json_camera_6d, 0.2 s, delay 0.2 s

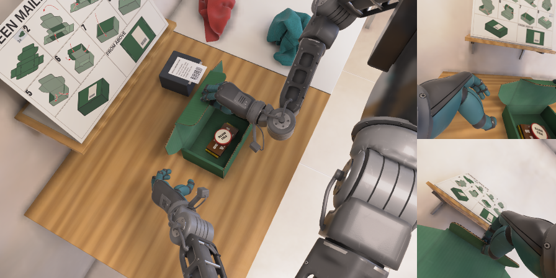R -6 -112 1037, -66 -12 74, -55 -61 -58, 1, tips 13 36 124, 21 52 126, 6 52 125, -11 43 56. L -80 106 989, 26 -26 93, 94 28 -19, 49, tips 15 -14 124, 24 -79 126, 7 -79 126, -10 -40 66. Base. Camera 1138, -4 -42 -91
{"right": {"position": [-0.006, -0.112, 1.037], "rotation": [-0.521, 0.786, -0.334, -0.545, -0.607, -0.578], "gripper": 0.001, "thumb": [0.013, 0.036, 0.124], "index": [0.021, 0.052, 0.126], "middle": [0.006, 0.052, 0.125], "ring": [-0.011, 0.043, 0.056]}, "left": {"position": [-0.080, 0.106, 0.989], "rotation": [0.210, -0.925, -0.318, 0.942, 0.278, -0.186], "gripper": 0.049, "thumb": [0.015, -0.014, 0.124], "index": [0.024, -0.079, 0.126], "middle": [0.007, -0.079, 0.126], "ring": [-0.010, -0.040, 0.066]}, "base": [0.000, 0.000, 0.000]}

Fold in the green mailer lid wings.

{"right": {"position": [-0.006, -0.112, 1.038], "rotation": [-0.522, 0.786, -0.332, -0.546, -0.606, -0.579], "gripper": 0.035, "thumb": [0.014, 0.022, 0.124], "index": [0.022, 0.071, 0.125], "middle": [0.006, 0.071, 0.124], "ring": [-0.011, 0.042, 0.062]}, "left": {"position": [-0.080, 0.106, 0.989], "rotation": [0.211, -0.924, -0.319, 0.942, 0.279, -0.185], "gripper": 0.035, "thumb": [0.015, -0.023, 0.124], "index": [0.024, -0.070, 0.126], "middle": [0.007, -0.071, 0.126], "ring": [-0.010, -0.040, 0.066]}, "base": [0.000, 0.000, 0.000]}
